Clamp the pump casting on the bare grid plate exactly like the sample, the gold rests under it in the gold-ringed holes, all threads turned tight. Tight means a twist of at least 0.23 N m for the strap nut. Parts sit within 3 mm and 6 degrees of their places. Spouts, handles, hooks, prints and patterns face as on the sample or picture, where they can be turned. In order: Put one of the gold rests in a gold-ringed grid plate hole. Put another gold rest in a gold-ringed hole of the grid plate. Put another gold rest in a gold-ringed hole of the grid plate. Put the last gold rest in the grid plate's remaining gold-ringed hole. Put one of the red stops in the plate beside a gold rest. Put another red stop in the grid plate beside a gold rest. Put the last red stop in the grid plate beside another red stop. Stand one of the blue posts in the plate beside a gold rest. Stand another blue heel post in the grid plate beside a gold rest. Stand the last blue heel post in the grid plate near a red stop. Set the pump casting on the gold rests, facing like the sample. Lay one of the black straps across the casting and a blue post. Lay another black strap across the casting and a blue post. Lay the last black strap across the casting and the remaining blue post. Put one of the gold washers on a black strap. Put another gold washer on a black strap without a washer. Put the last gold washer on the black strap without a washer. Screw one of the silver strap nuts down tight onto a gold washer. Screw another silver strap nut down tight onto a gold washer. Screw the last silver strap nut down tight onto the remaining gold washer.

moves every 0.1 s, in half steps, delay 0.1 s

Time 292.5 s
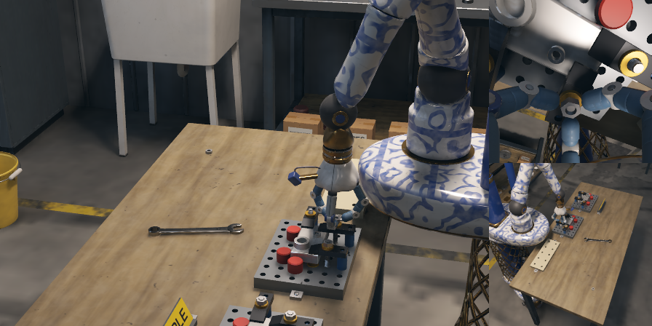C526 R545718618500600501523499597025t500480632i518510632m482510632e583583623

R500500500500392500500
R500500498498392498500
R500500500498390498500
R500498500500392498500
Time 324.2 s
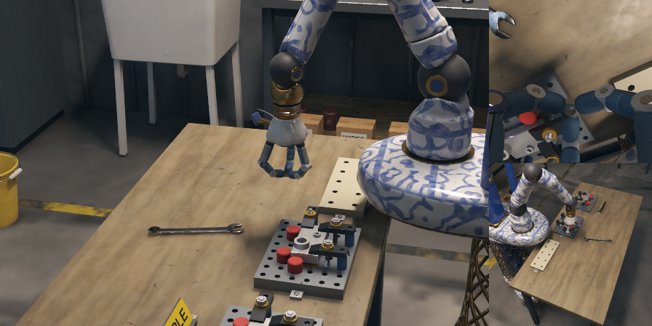C526 R523707649500600501593500537012t500486631i512507631m488507631e567582677

R547510399498418500500e454536527
R533522426498436500500e448536510
R521532456498458500500e454530494
R511524479498480500500e474518495
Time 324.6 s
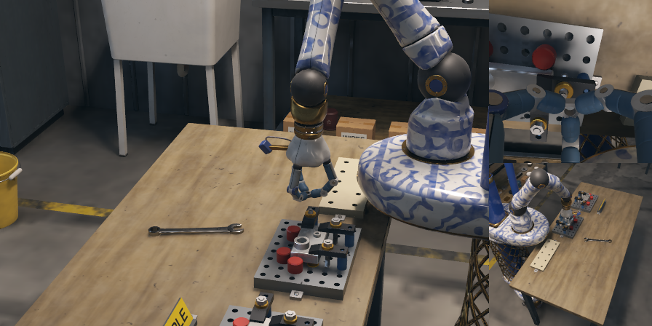C526 R532710631500600501560499580012t500486631i512507631m488507631e558588681

R503508494498494498500e492506499
Re500500502
hold
R500500500
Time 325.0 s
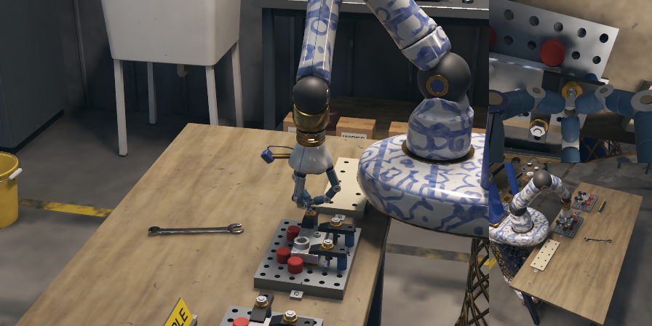C526 R532713629500600500555500583012t500486631i512507631m488507631e555590680

hold
R502502502
R502508502498500502500
R502514502
R502514500
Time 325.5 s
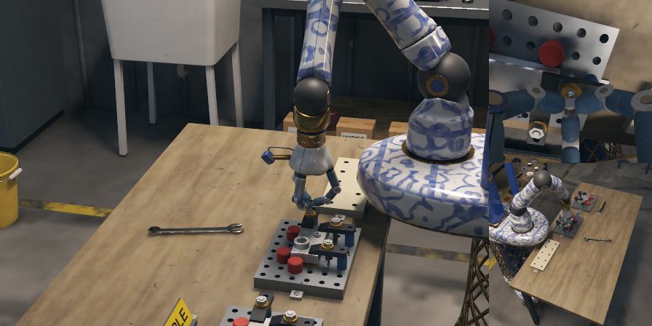C526 R533714630500600499555501583012t500486631i512507631m488507631e555590680

R500512500
R500510500
R500508500
R500506500
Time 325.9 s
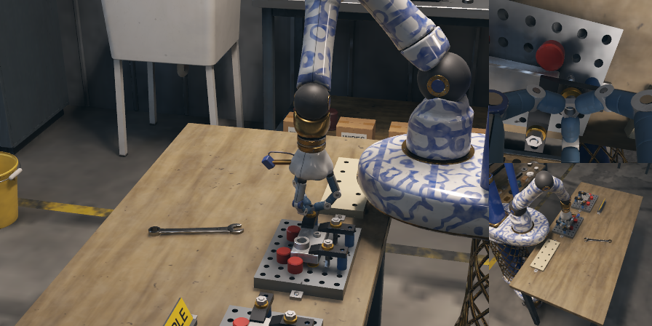C526 R533717630500600499555501583012t500486631i512507631m488507631e553592679

R500504500
R500502500
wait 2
R500502500500530500500
R500502500500562500500t500510493i485491488m516492488
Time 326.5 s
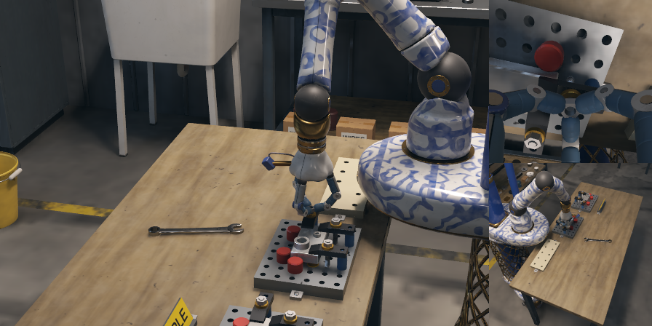C526 R533717630500600499555501583012t500486631i512507631m488507631e552592679

R500502500500588500500
R500502500500606502500
R500502500500614502500
R500502500500616502500
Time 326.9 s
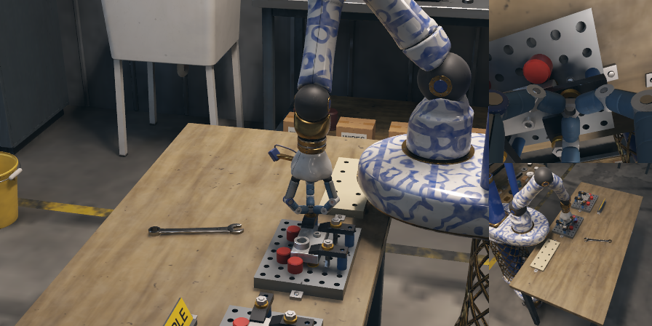C526 R533717630499600499593501536012t500486631i512507631m488507631e555588672

R500502500500616500500
R500502500500616500500
R500502500500616502500
R500502500502616502500
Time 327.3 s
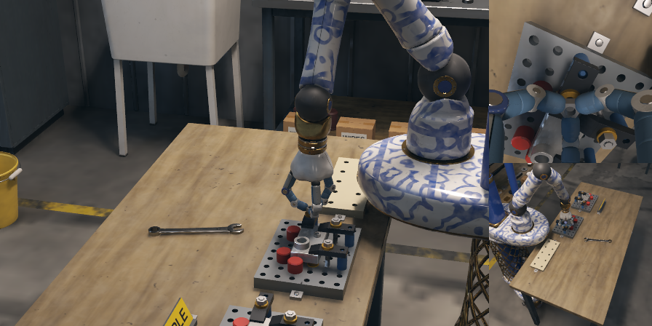C526 R533717630499600499588501452012t500486631i512507631m488507631e558585664

R500502500500616500500
R500502500500616500500
R500502500500616500500
R500502500500616500500
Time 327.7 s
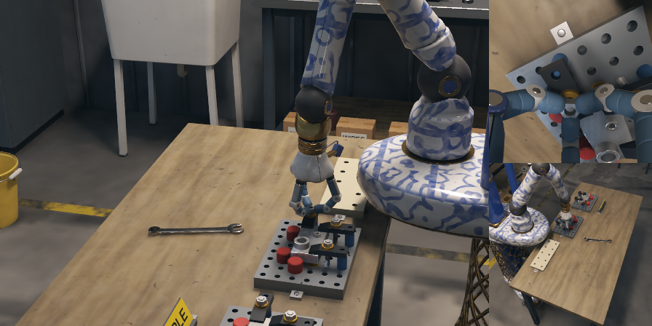C526 R533718630499600501519501402012t500486631i512507631m488507631e561583656

R500502500500616500500
R500502498502616500500
R500502498502616500500
R500502498500616502500
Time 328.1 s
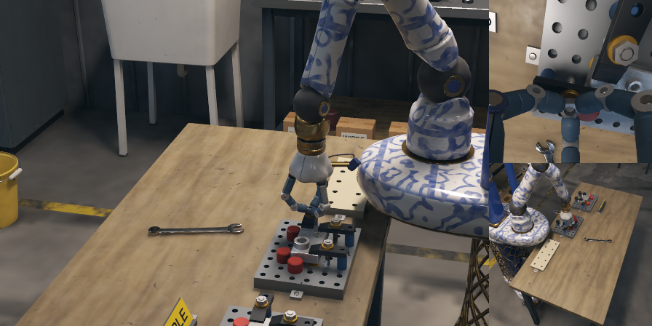C526 R533718630500600501437501423012t500486631i512507631m488507631e563583650

R502502498500616502500
R502502498500616500500
R502502498500616500500
R502502498502616500500
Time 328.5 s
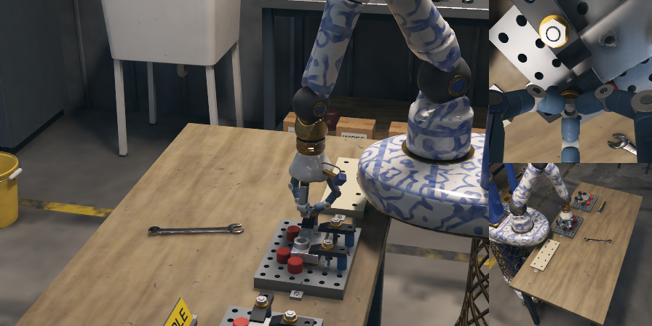C526 R532718630501600500400501499012t500486631i512507631m488507631e566582645

R502502498502614500500
R502502498500614500500
R500502498500616502500
R500502498500616500500
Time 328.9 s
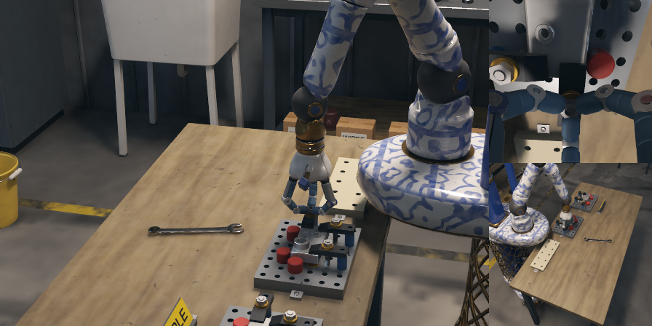C526 R532718630501600500434501575012t500486631i512507631m488507631e568583639

R500502498500616500500
R500502498500616500500
R500502498502616500500
R500502498502612500500t500508495i489493492m512494491
